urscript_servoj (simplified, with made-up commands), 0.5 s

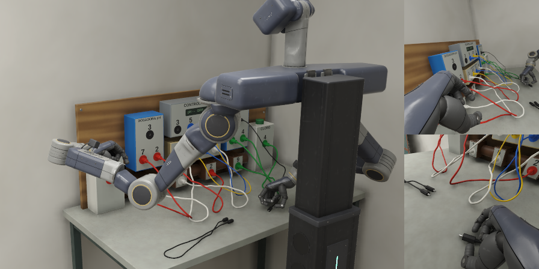R joints 99 43 -109 86 91 -60 -39, 356 -226 9, -27 44 -86, 85 52 0, 13, tips 17 27 106, 17 67 108, 6 44 74, -10 40 66, -21 39 60. L joints 47 47 -10 57 85 -115 -55, 478 325 243, -11 -67 -74, -58 64 -50, 12, tips 15 -27 124, 15 -66 125, 7 -44 74, -10 -40 66, -21 -39 59. Torso joints 645. Base. Camera -967 939 769, 81 -52 -26, -54 -84 1
right: servoj([1.7286, 0.7456, -1.9073, 1.4952, 1.5868, -1.0433, -0.6842])
right: rq_move(221)
right: set_thumb([0.017, 0.027, 0.106])
right: set_index([0.017, 0.067, 0.108])
right: set_middle([0.006, 0.044, 0.074])
right: set_ring([-0.010, 0.040, 0.066])
right: set_little([-0.021, 0.039, 0.060])
left: servoj([0.8216, 0.8205, -0.1676, 0.9887, 1.4790, -2.0118, -0.9540])
left: rq_move(222)
left: set_thumb([0.015, -0.027, 0.124])
left: set_index([0.015, -0.066, 0.125])
left: set_middle([0.007, -0.044, 0.074])
left: set_ring([-0.010, -0.040, 0.066])
left: set_little([-0.021, -0.039, 0.059])
set_torso([0.645])
set_base([0.000, 0.000, 0.0000])

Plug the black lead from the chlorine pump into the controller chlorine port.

right: servoj([1.7140, 0.7327, -1.9190, 1.4562, 1.5946, -1.0201, -0.7148])
right: rq_move(247)
right: set_thumb([0.017, 0.033, 0.106])
right: set_index([0.018, 0.058, 0.108])
right: set_ring([-0.010, 0.041, 0.065])
right: set_little([-0.022, 0.039, 0.059])
left: servoj([0.8214, 0.8209, -0.1673, 0.9900, 1.4797, -2.0121, -0.9521])
left: set_thumb([0.015, -0.028, 0.124])
left: set_middle([0.007, -0.043, 0.073])
set_base([0.000, 0.000, 0.0001])
